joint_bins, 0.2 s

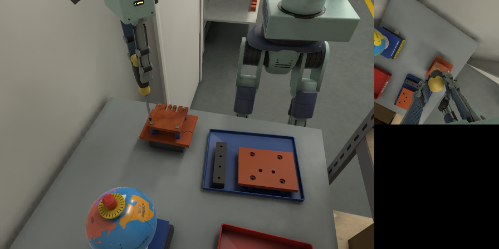R joints 40 41 -5 65 3 73 4, 478 -414 274, 0 -1 -100, -75 -66 0, 31. Torso joints 396. Base. Camera 902 -241 589, -65 -12 -75, -14 99 -3

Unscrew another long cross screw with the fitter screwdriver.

119 129 111 129 141 128 205 40 128 128 128 128
